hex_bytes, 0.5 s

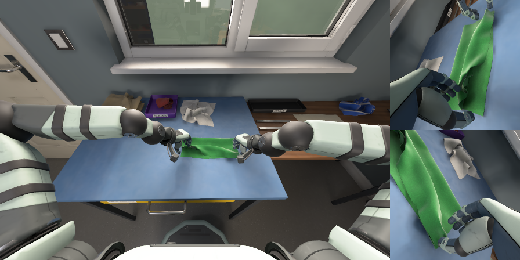R 184 478 300, 1 100 -1, -23 1 97, 26, tips 13 20 105, 18 59 106, 3 58 105, -11 59 102. L -49 468 309, 0 100 0, -66 0 -75, 39, tips 13 -14 104, 18 -65 105, 3 -65 105, -10 -66 102. Base. Head 0 49. Camera 1328, 0 75 66, 100 0 0

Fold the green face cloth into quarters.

81480B88380A7FF85BAE380080080080080080080080080080080080082B7FE84D800800800855800800800800800800800800800800800800800800800800800
